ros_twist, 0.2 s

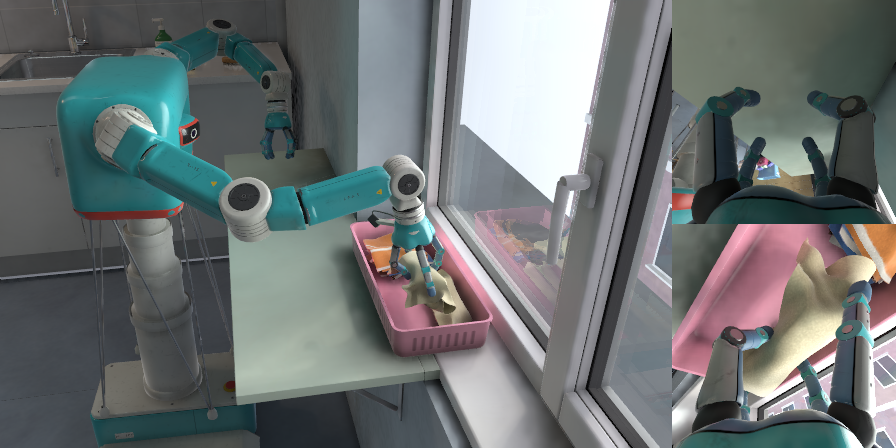R 612 -472 103, 21 1 -98, 98 4 21, 37, tips 0 -24 123, 83 0 119, 0 26 124, -77 0 121. L 371 246 89, -1 -35 -94, 85 49 -19, 69, tips 0 41 123, 42 0 123, 0 -41 123, -41 0 123. Base. Camera 305 -1492 768, 12 88 -47, 99 -14 -1

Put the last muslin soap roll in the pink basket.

right_twist: {linear: {x: 0.002, y: -0.006, z: -0.037}, angular: {x: -0.01, y: 0.02, z: 0.00}}
right_gripper: {position: 0.022}
right_thumb: {thumb_x: 0.000, thumb_y: 0.000, thumb_z: 0.000}
right_index: {index_x: 0.000, index_y: 0.000, index_z: 0.000}
right_middle: {middle_x: 0.000, middle_y: 0.000, middle_z: 0.000}
right_ring: {ring_x: 0.000, ring_y: 0.000, ring_z: 0.000}
left_twist: {linear: {x: 0.000, y: 0.000, z: 0.000}, angular: {x: 0.00, y: 0.00, z: 0.00}}
left_gripper: {position: 0.070}
left_thumb: {thumb_x: 0.000, thumb_y: 0.000, thumb_z: 0.000}
left_index: {index_x: 0.000, index_y: 0.000, index_z: 0.000}
left_middle: {middle_x: 0.000, middle_y: 0.000, middle_z: 0.000}
left_ring: {ring_x: 0.000, ring_y: 0.000, ring_z: 0.000}
cmd_vel: {linear: {x: 0.000, y: 0.000}, angular: {z: 0.00}}
